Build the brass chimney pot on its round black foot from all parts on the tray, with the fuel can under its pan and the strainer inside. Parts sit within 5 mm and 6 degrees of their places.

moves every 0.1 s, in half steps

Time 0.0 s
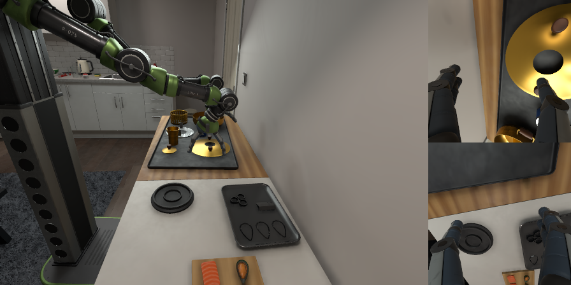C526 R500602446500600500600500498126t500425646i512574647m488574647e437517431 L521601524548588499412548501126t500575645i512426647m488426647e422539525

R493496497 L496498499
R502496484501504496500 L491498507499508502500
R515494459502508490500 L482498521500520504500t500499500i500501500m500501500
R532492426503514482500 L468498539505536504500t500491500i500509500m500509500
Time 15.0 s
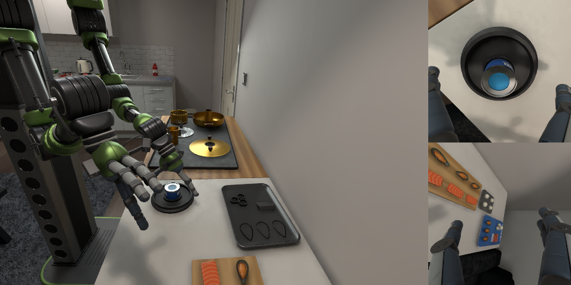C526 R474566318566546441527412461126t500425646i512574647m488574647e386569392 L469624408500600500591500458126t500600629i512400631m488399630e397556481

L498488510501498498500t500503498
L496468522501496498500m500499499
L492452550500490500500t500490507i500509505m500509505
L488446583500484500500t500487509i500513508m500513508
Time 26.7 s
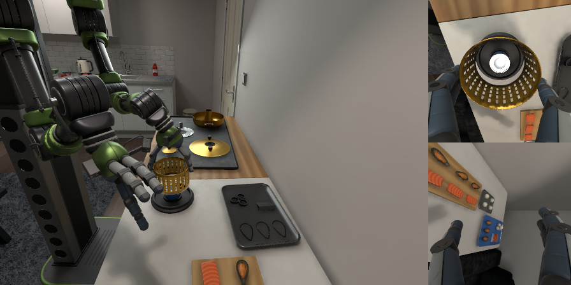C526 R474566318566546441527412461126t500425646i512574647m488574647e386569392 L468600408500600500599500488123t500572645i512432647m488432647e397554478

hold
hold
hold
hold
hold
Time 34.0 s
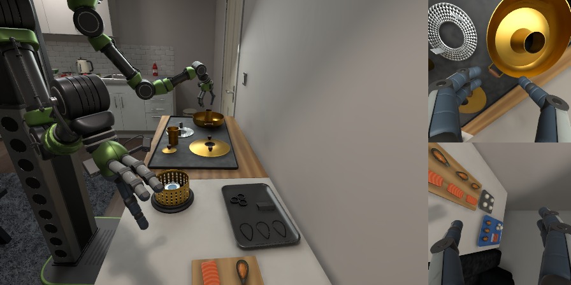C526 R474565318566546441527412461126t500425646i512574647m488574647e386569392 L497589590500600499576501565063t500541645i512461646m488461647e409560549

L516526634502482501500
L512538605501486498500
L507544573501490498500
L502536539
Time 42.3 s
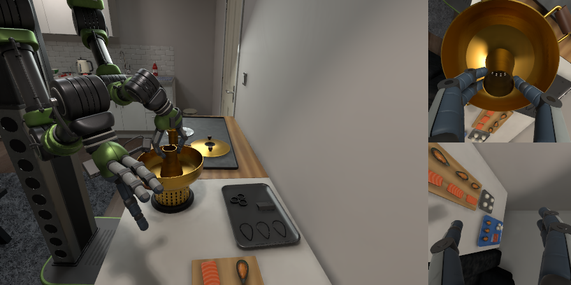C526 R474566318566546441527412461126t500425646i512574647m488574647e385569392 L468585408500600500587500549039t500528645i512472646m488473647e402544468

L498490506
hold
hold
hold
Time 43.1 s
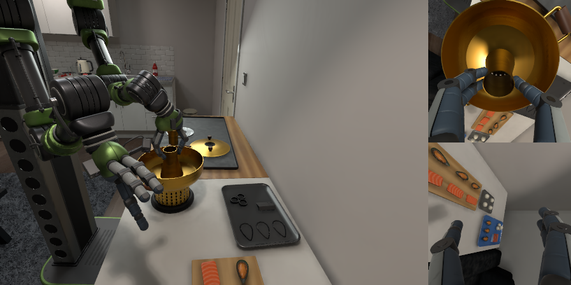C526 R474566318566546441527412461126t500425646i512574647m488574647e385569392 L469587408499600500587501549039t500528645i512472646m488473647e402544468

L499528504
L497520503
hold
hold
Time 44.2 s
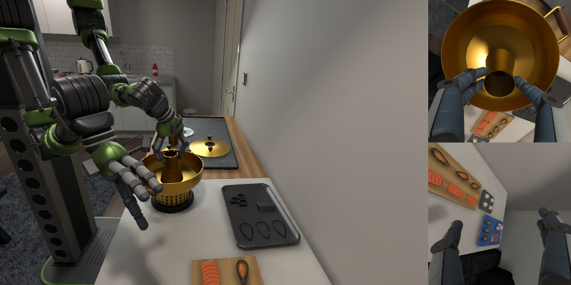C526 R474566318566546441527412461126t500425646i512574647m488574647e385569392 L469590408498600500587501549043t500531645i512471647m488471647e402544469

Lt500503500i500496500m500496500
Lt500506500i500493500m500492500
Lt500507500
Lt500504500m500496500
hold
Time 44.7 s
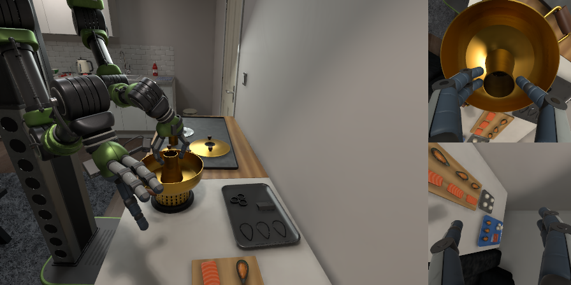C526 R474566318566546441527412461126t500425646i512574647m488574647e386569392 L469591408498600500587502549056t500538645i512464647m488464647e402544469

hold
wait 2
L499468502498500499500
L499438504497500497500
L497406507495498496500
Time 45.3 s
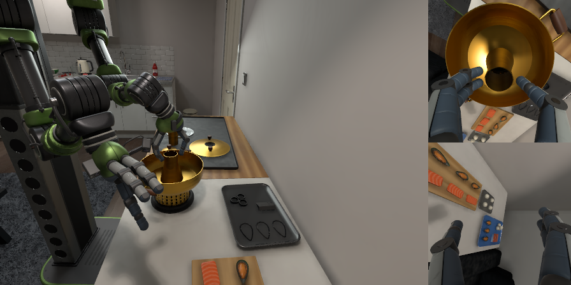C526 R474566318566546441527412461126t500425646i512574647m488574647e386569392 L469585408499600499587501549056t500538645i512464647m488464647e402544469

L495394519494496493500t500504501i500496500m500495500
L492406550492490493500t500512501i500487500m500487500
L490430586489484490500t500520500i500479500m500479500
L485462620487478489500t500524500i500474500m500476500
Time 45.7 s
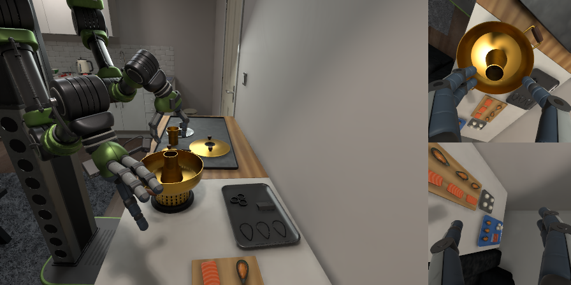C526 R474566318566546441527412461126t500425646i512574647m488574647e385569392 L468572416504600494584500554086t500552646i512449647m488449647e401547472

L482482641486474486500t500527499i500477500m500477500
L480498651485472484500t500528494i500476495m500476495
L480508652485472482500i500481494m500480494
L482516651487472484500i500487495
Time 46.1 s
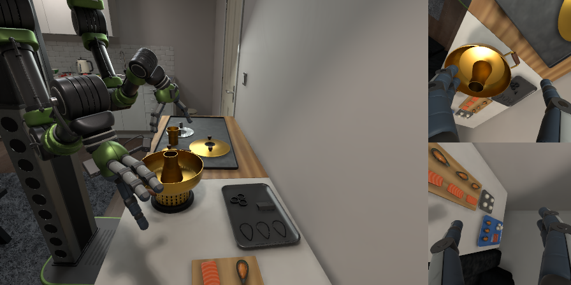C526 R474566318566546441527412461126t500425646i512574647m488574647e386569392 L466571436513598487577498564126t500580642i512424644m488424644e395561487

L482520651488470485500
L482524651492470488500
L482526651495470492500
L483528649498470495500
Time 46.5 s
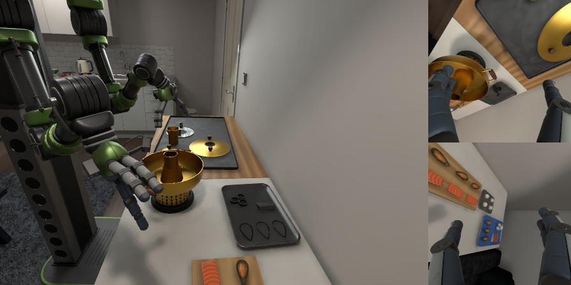C526 R474566318566546441527412461126t500425646i512574647m488574647e386569392 L464575463523596484564497577126t500584640i512418642m488418642e386570503

L484528648501472498500
L484530648504472501500
L484530646505472504500
L484532646506470507500
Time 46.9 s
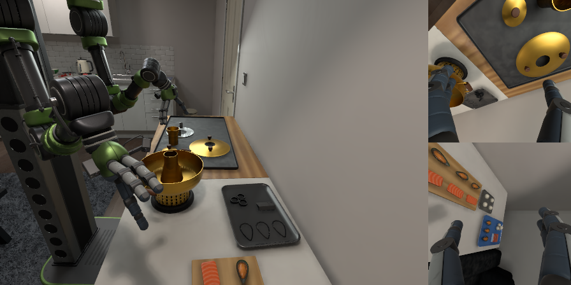C526 R474566318566546441527412461126t500425646i512574647m488574647e386569392 L462580487524596489551497586126t500584640i512418642m488418642e378574514

L484532646507470511500
L484534646508470514500
L484534646507472515500
L486536646506472517500
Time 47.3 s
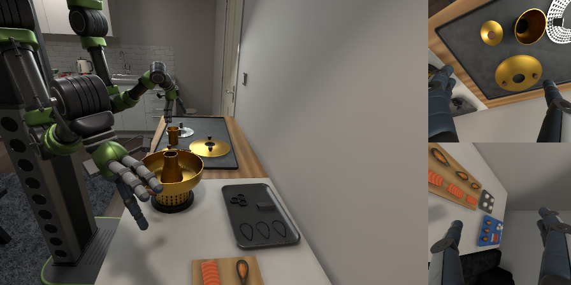C526 R474566318566546441527412461126t500425646i512574647m488574647e386569391 L460585510518598496537497593126t500584640i512418642m488418642e374576520

L486536646506472517500
L486538646504470518500
L485540644504470518500
L485542644503472516500
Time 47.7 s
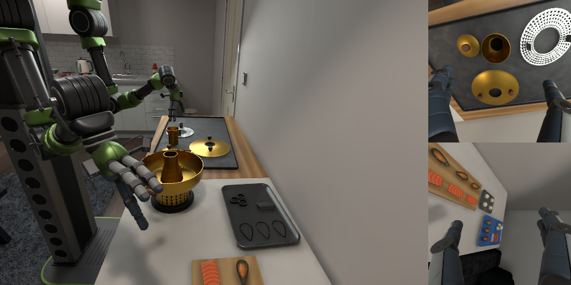C526 R474566318566546441527412461126t500425646i512574647m488574647e386569391 L457592533508600500521499598126t500584640i512418642m488418642e373576524

L485546644501472515500
L486550642500472511500
L486554640499472508500
L486560636500474506500
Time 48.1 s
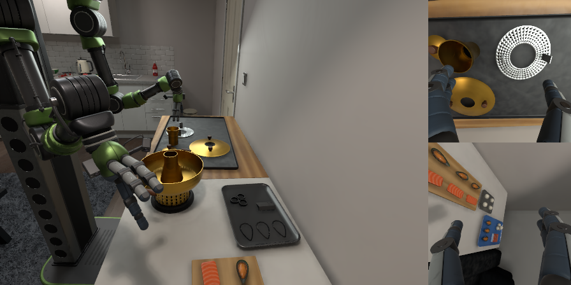C526 R474566318566546441527412461126t500425646i512574647m488574647e386569391 L456600555502600499506500600126t500584640i512418642m488418642e373576528

L487568627500476504500
L489572598501482503500
L492568567502488501500
L494548534
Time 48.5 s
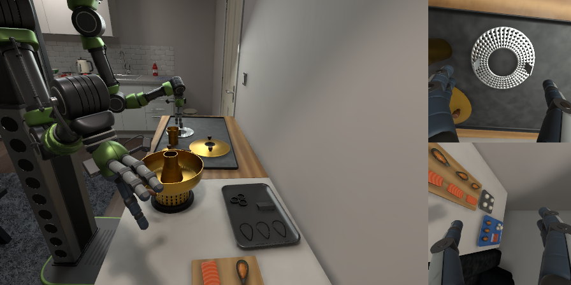C526 R474565318566546441527412461126t500425646i512574647m488574647e386569391 L454610570500600499497501600126t500584640i512418642m488418642e374576530

L496526516
hold
L497502501500498500500
L497500501
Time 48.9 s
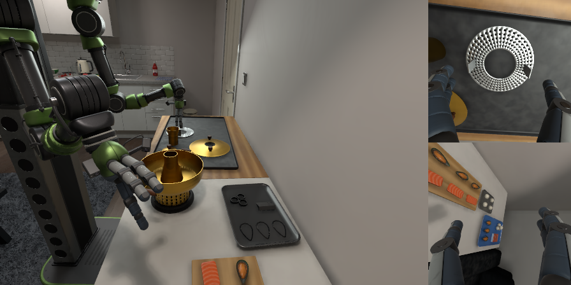C526 R474566318566546441527412461126t500425646i512574647m488574647e386569392 L454613572500600500496500600126t500584640i512418642m488418642e374576530

hold
L497502501t500498501i500502501m500501501
L497520501t500497502i500504502m500503502
L497540501500502500500t500498501i500501501m500501501
L497554501t500496502i500505502m500505502
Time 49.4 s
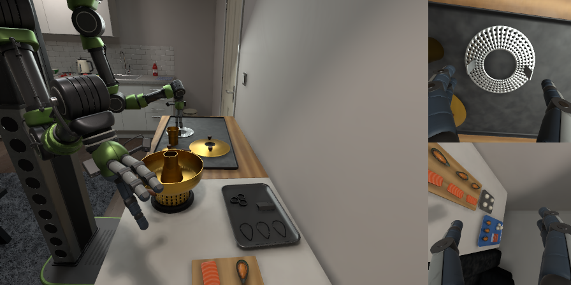C526 R474566318566546441527412461126t500425646i512574647m488574647e386569392 L454616572500600500495500600126t500582641i512420643m488419643e373576530

L498556499t500501500i500499500m500500499
L500540500t500501500m500499500
Lm500498499
hold
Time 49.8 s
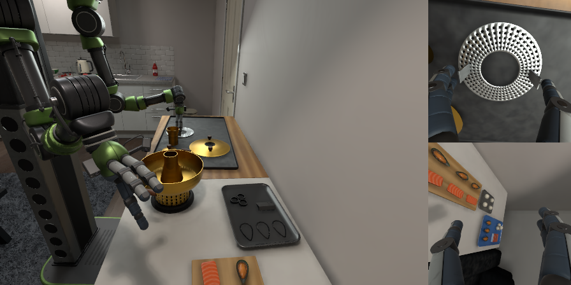C526 R474566318566546441527412461126t500425646i512574647m488574647e386569391 L454623572499600500496500600126t500582642i512419643m488419643e372576530

Lt500495503i500506503m500505503
L497500501t500487504i500514504m500511504
Lt500487503m500511503
Lt500498501i500501500m500501500
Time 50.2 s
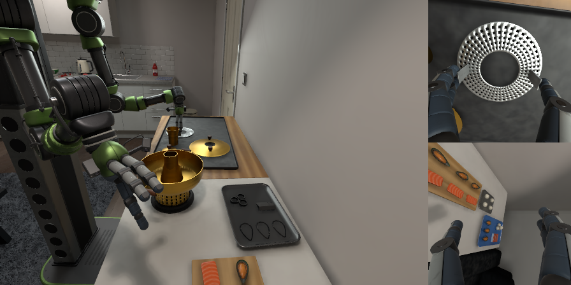C526 R474566318566546441527412461126t500425646i512574647m488574647e386569391 L454623572500600500496500600126t500577643i512425645m488425645e372576530

Lt500488505i500508503m500507503
Lt500475508i500518506m500516506
Lt500468508i500524507m500523507
Li500524507
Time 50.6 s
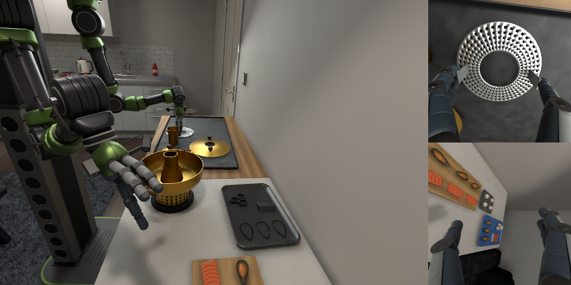C526 R474565318566546441527412461126t500425646i512574647m488574647e386569392 L454623572500600500496500600126t500575644i512425645m488425645e372576530

Lt500464506i500531507m500529507
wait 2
L500470500
L501438498
L505400491501504498500
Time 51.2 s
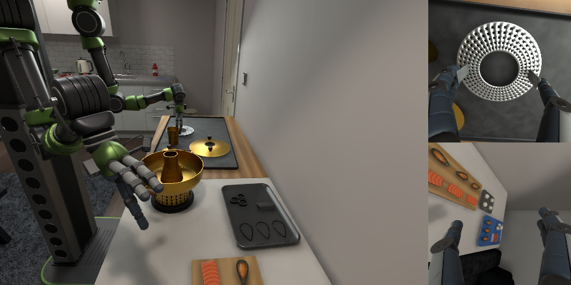C526 R474566318566546441527412461126t500425646i512574647m488574647e386569391 L454618572500600500496500600126t500574644i512425645m488425645e373576530

L511376481500506500500
L523366462500512500500
L534370442500518500500
L546390421500526500500
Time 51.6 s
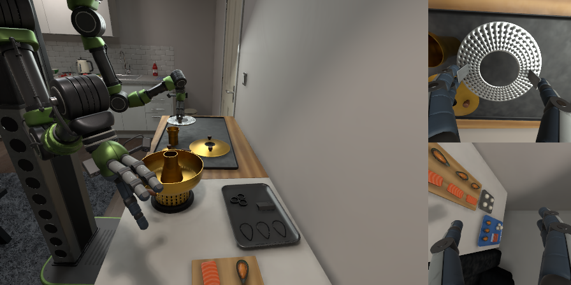C526 R474565318566546441527412461126t500425646i512574647m488574647e386569391 L458598565500600500503500600126t500574644i512425645m488425645e378575531

L554412401500532500500
L560432386499534502500
L560444377498536499500
L559452370498536499500
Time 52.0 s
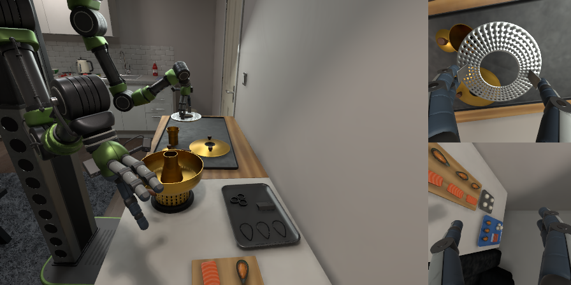C526 R474566318566546441527412461126t500425646i512574647m488574647e386569392 L468587547500600501522499598126t500574644i512425645m488425645e387573528

L555456369498538499500
L552456366498536499500
L548454364498536499500
L540454363498534499500
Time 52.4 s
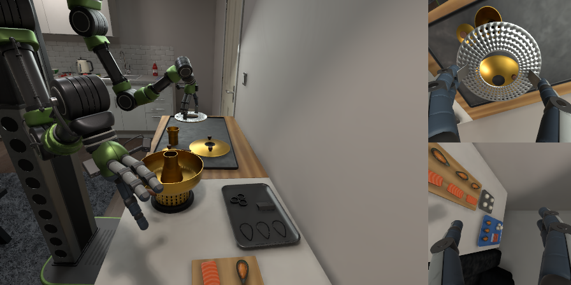C526 R474566318566546441527412461126t500425646i512574647m488574647e386569392 L477580526500600500541500591126t500574644i512425645m488425645e395570521

L536454362498534499500
L531454360500534500500
L526454360500534500500
L521454358498532499500
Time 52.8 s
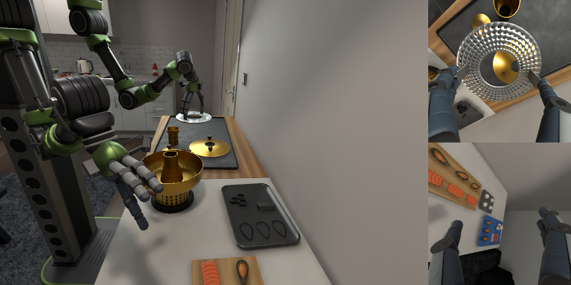C526 R474566318566546441527412461126t500425646i512574647m488574647e386569392 L482573503500600501557499582126t500574644i512425645m488425645e403565513

L514454358498532499500
L508454358498532499500
L504454358498532499500
L498456356498530499500
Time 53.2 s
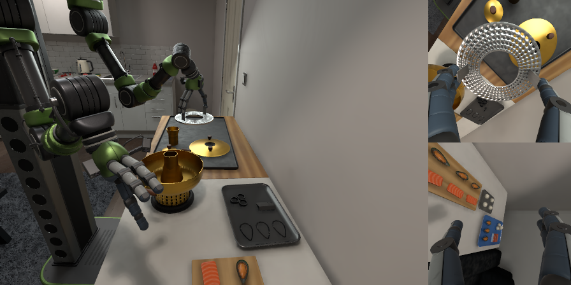C526 R474566318566546441527412461126t500425646i512574647m488574647e386569392 L484566480500600501571500570126t500574644i512425645m488425645e408560502

L493460357498530499500
L487462357498530499500
L481466356500530500500
L475468354500528500500
